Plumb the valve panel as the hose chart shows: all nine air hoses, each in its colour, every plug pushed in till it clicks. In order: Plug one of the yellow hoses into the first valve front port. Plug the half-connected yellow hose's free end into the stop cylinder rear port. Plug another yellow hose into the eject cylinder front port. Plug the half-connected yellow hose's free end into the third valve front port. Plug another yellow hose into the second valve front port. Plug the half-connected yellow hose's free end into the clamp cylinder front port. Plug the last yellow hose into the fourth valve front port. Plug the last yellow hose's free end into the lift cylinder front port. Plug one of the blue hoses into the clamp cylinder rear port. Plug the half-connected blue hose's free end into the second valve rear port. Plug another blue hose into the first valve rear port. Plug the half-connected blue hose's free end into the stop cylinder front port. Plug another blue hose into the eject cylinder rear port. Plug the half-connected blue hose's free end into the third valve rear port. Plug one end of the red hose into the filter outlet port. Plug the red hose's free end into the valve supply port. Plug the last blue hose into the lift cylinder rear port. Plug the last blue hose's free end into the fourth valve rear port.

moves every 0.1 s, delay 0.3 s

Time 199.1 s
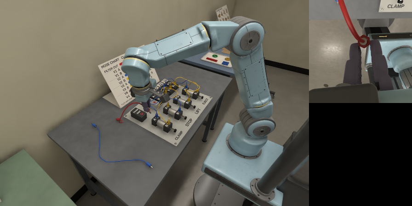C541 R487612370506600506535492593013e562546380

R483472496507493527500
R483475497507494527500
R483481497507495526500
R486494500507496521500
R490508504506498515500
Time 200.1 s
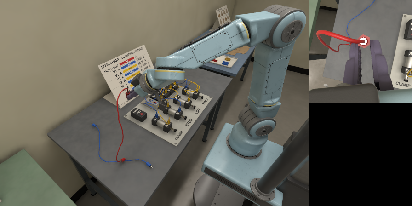C541 R472599372432568526527491596013e584539376

R503542549499527496500
R502540552498528496500
R502539552498529496500
R502539550497528496500
R502541548497527497500
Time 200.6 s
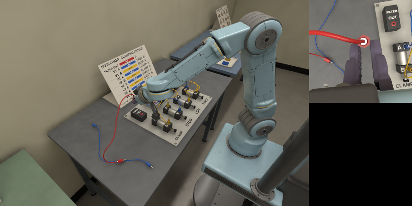C541 R473621393448571548558488581013e570543375

R502544543497525497500
R502546536498521498500
R501546527498516498500
R501543519498511499500
R501536511499507500500
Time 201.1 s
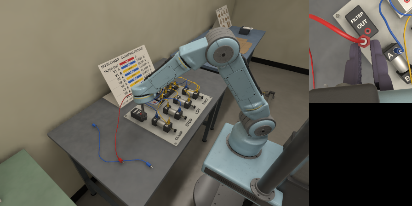C541 R474646421485576563591487539013e548555380

R501528505
R500517501500501500500
R500510500
R500504499
hold
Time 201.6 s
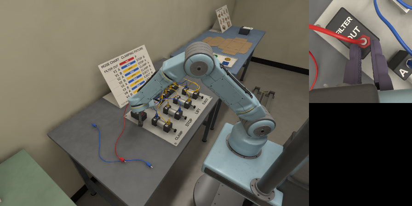C541 R475666429495578563596486524013e534567383

R500500500
hold
hold
R500501499499500502500
R500503499498500505500
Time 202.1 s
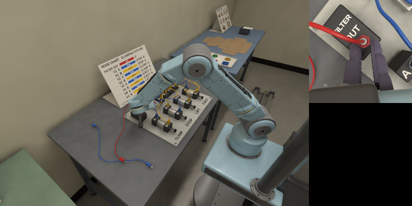C541 R475668429496578563596486524013e532569383

R500503499498500507500
R500504499498500507500
R500505500
R500505500
R500505500
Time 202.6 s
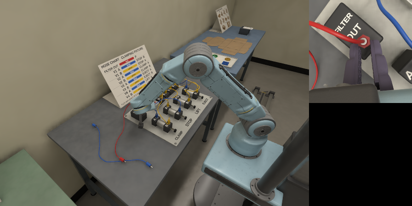C541 R475669428491578561597493524013e533568383

R501505500
hold
hold
R501508500
R501512500
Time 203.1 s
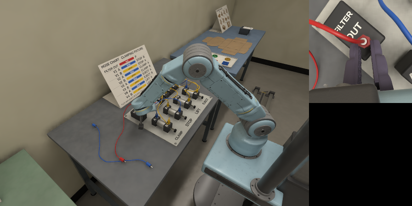C541 R475671428488578561597496524013e532568382

R501513500
R501515500
R501514500
hold
R501506500
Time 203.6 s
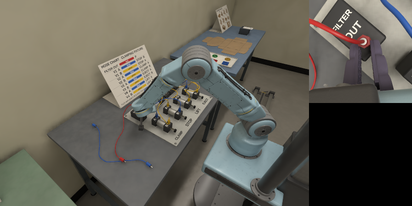C541 R475673428487578561597497524013e531570381

R501503500
R501502500
hold
hold
R499501500499500499513
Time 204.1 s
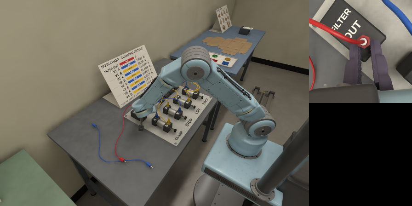C541 R475673428488578561597497524013e531570381

R498501500
R498500500500500500500
hold
hold
hold
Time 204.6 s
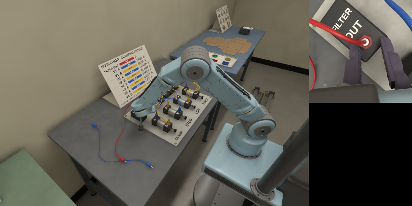C541 R474674428488579560597496524026e531570382

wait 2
R500495497
R501488492
R502475484
R503463479499500500500
R502453480497500499500
R499451481493500498500
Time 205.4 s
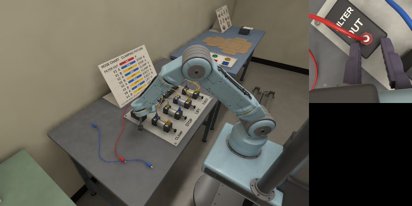C541 R474671427488579561597496524026e532569381

R494464473487500498500
R490482462481500497500
R485502453476499495500
R482517449473498495500
R478526449473497494500
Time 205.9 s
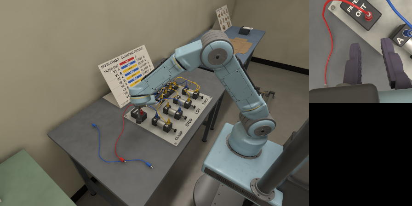C541 R474649414489585552597497525026e545557382

R477528451473495493500e471530525
R476527455473493493500
R477524459473493492500
R478521462474493490500
R479518466475493489500
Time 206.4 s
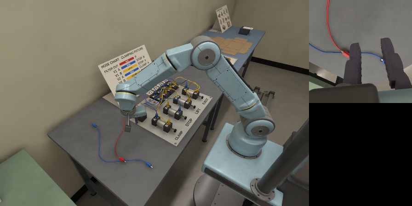C541 R464656387498600507595500530026e537565391

R481517469476494489500
R483517474478494490500
R488516482484495492500
R493514490490497495500
R498508495
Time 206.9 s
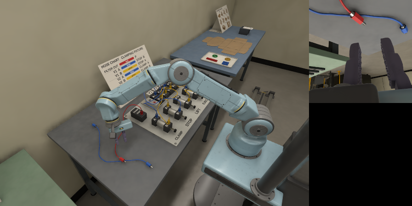C541 R453666367518591462591500542026e519590399

hold
hold
hold
R500503499497500498509
R501507497493500496500
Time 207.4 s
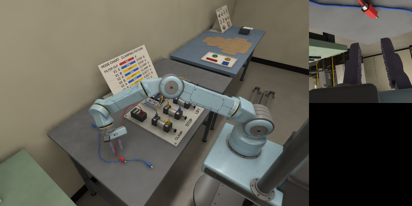C541 R450671362527582449588500547026e513604399

R502512496488499494500
R504515494485499492500
R504516494484499491500
R504517495484499491500
R503517496488500494500
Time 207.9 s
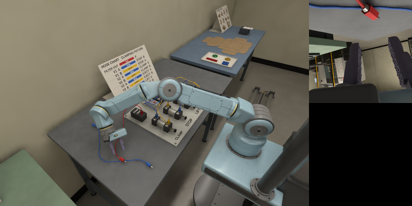C541 R450674361531575441588500547035e511611400

R503517496492500496500
R502513497496500498500
R502510498498500498500
hold
hold
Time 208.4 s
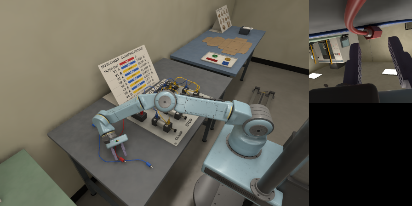C541 R452682359540555427588500548035e508628402

R500501500
hold
hold
hold
R500500500500500500465
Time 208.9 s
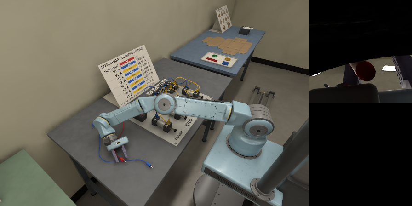C541 R452685358541552425588500548035e508631401

hold
hold
hold
hold
hold
hold
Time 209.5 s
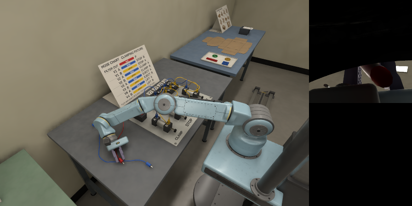C541 R452685358541552425588500548020e508631401

hold
R500493500
R500483500501499501500
R501468503503497502500
R503455506505495503500
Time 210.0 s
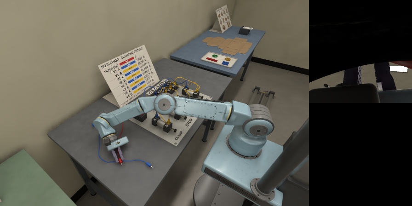C541 R453685358541552425588499548014e508631401

R508448515509492505500
R512446524513489508500e513448503
R515451533516486511500e518446504
R518459538518484513500e521445503
R519466541518483514500e526446504
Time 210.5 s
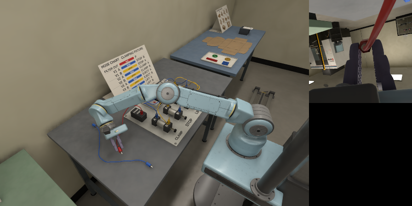C541 R455664363544562435583500556014e511615402

R519470544518482515500e530448506
R519475547516481516500
R521478550514480517500
R522482553512480518500
R522486555510480518500
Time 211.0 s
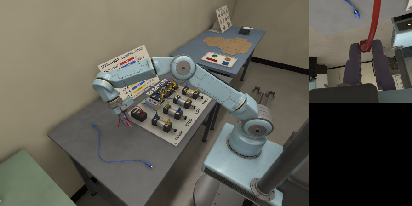C541 R463645382539587469565498576014e523586405

R523491557508479518500
R524494558506479519500e551471523
R524498556504480519500e552477525
R522501552503481519500
R521503548501481521500e547483517
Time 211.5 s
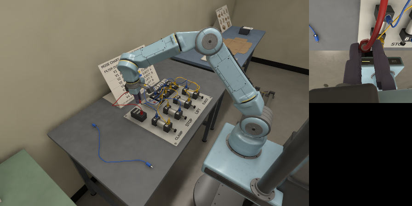C541 R476636414509600500529497596014e547562413

R522506546499482522500e544487514
R521513543498484522500e539496521
R519521539497485522500e535507534
R516533533496487519500e529520547
R513545525496491514500e522533555
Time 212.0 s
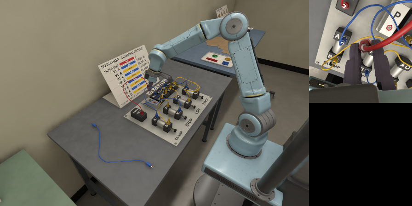C541 R489638441470595499494499600014e573553424

R507550514497494509500e510536547
R503546506498497505500e498531532
R500534501e493521519
R500522500
R500510500
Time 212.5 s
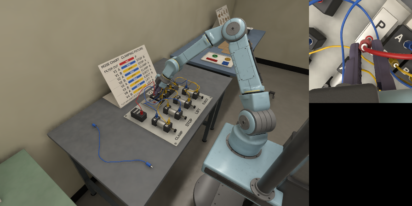C541 R496659455447584486476501597014e586564447

R500503499
hold
hold
R500502501
R501503502501500500500
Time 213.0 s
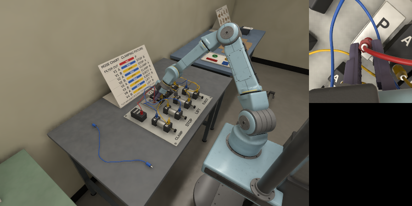C541 R496667455447583486476501597014e584571453

R501505501
R501507500
R501507501
R500505501
hold
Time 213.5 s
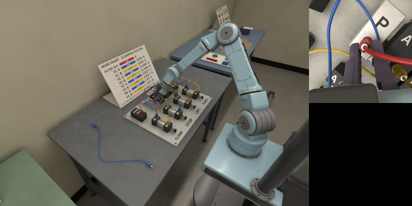C541 R496669455447584487476500597014e583571453

hold
R501502500
hold
R501503500
R501506500
R501511500
R501513500
R501514500499500499500
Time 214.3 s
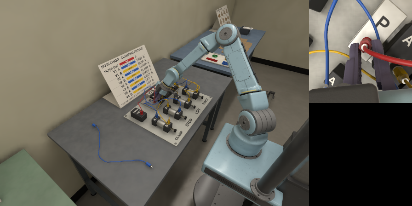C541 R496670455446583487476499597014e583572454

R501514500
R501509500
R501505500
R501502500
R501501500
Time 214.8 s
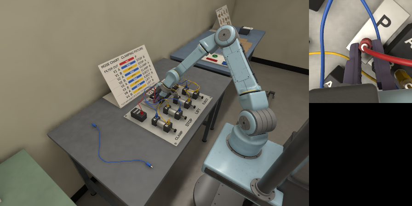C541 R496673455445582487476499597015e583574455

R501501500500500499500
hold
hold
R501500499500500499511
R501500498
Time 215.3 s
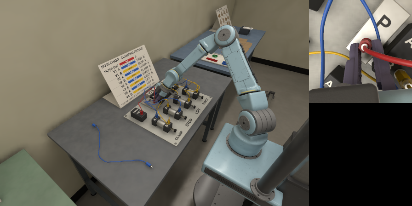C541 R496673455446583487476500597014e582574455

hold
hold
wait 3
R503494500
R507486501
R514473503
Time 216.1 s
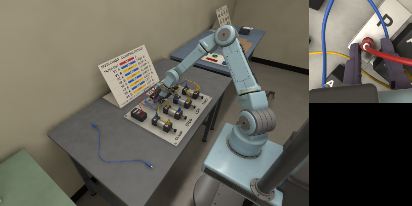C541 R496673455447583487476500597026e582573454

R517461502
R513452497500501498500
R505450488501503494500
R497461473501506488500
R492473460501508484500e473469445
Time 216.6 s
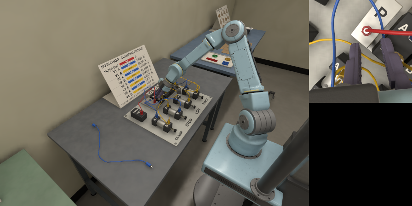C541 R501661455446583487476500597026e591566450

R489486453502510482500e469481454
R489496449502512480500e467492468
R488503448501513479500e465501480
R488507450501512480500e462506483
R488509450500512481500
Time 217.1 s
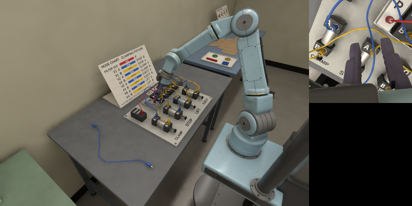C541 R500643439465594494488502599026e584550426

R487511447500514480500
R486515445499515479500
R485517442498515478500
R485518441496515478500
R486519439493516478500
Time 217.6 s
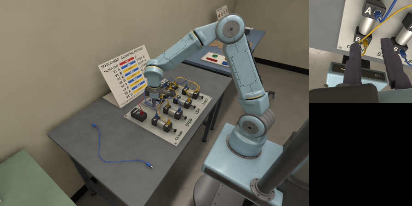C541 R494647411502600498513501599026e563553415

R487520440492516478500
R487521440490515479500e454546490
R487524442488514480500
R489527450488513484500
R491528459490511488500
